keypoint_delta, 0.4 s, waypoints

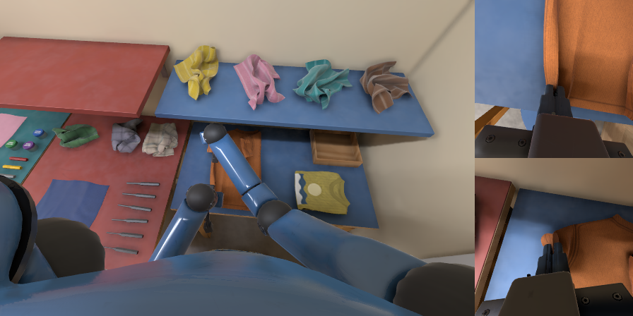R -110 702 530, -17 81 56, 96 0 29, 4. L -91 728 256, 3 95 31, 100 0 -10, 4. Base. Camera 1561, 0 86 52, 100 0 0

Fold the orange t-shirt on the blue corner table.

R522494491512495512504495507 L508494499505501499496501500 B500500500
